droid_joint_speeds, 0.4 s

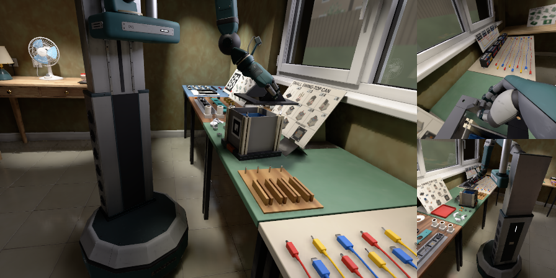R joints -31 56 114 -35 76, 532 324 970, 10 74 -67, 88 -37 -28, 6, tips 15 35 124, 23 54 124, 6 57 124. Torso joints 829. Base. Camera 959 -397 1095, -67 64 -36, 67 74 5

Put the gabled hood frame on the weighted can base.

[-0.07, 0.15, 0.15, -0.37, -0.02, 1.00, 0.000, 0.000, 0.000, 0.000, 0.000, 0.000, 0.000, 0.000, 0.000, 0.000, 0.000, 0.000, 0.000]
